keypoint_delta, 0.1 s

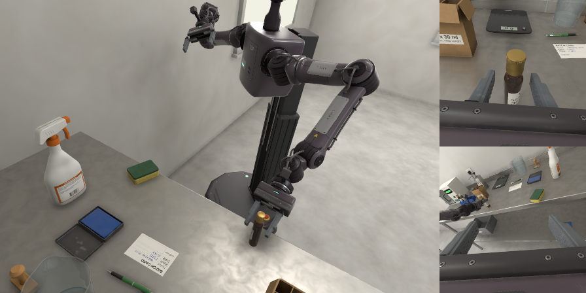R -58 366 1205, -9 31 -95, -89 39 22, 110. L 168 621 484, -52 39 -76, -82 1 56, 54. Camera 699, 6 59 80, 100 -10 0

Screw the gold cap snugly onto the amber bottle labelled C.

R500500500500500500500500500 L498528504500469485502470489
